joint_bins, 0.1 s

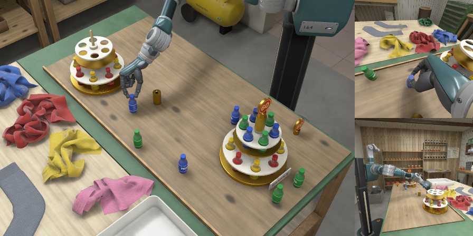R joints 77 110 -95 100 -131 41 -74, 387 -659 100, 50 7 -86, 14 -99 0, 5, tips 15 32 124, 16 60 126, 6 44 69, -9 40 61, -21 39 55. Torso joints 618. Base. Camera 1482 -382 1193, -67 -7 -74, -10 100 0

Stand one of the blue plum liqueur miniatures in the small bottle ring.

130 135 134 129 138 132 116 0 128 128 128 128 128 128 128 128 127 128 128 128 128 128 128 127 128 128 128
